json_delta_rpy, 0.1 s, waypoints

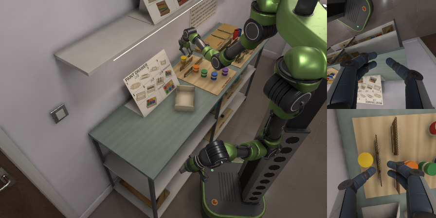R 409 -749 987, -22 -15 -97, -84 54 10, 25, tips 0 -22 145, 12 21 147, -12 21 147. L 395 300 1076, 15 -35 -93, 86 50 -5, 20, tips 0 19 145, 12 -18 147, -12 -18 147. Base. Camera 458 840 2062, 6 -67 -74, -100 -7 -2

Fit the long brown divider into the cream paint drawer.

{"right": {"position": {"x": 9.1, "y": 9.3, "z": -48.7}, "rotation": {"roll": -0.2, "pitch": 0.4, "yaw": 0.8}, "thumb": {"thumb_x": 0.0, "thumb_y": -0.1, "thumb_z": 0.0}, "index": {"index_x": 0.0, "index_y": 0.8, "index_z": 0.0}, "middle": {"middle_x": 0.0, "middle_y": 0.8, "middle_z": 0.0}}, "left": {"position": {"x": 0.7, "y": -0.3, "z": -0.3}, "rotation": {"roll": -0.1, "pitch": 0.0, "yaw": 0.0}, "thumb": {"thumb_x": 0.0, "thumb_y": 1.6, "thumb_z": 0.5}, "index": {"index_x": 0.0, "index_y": -0.4, "index_z": 0.6}, "middle": {"middle_x": 0.0, "middle_y": -0.4, "middle_z": -0.2}}, "base": {"forward": -0.1, "left": -0.1, "turn_left": 0.0}}
